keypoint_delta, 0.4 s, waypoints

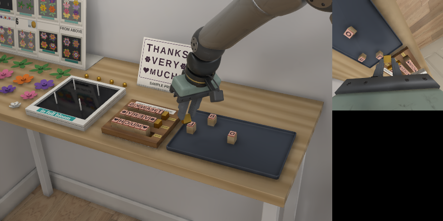R 27 620 936, -22 95 22, -87 -9 -49, 21. Base. Camera 705, -2 55 84, 100 4 0

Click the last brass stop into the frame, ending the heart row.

R479512488415467520460471528 B500500500
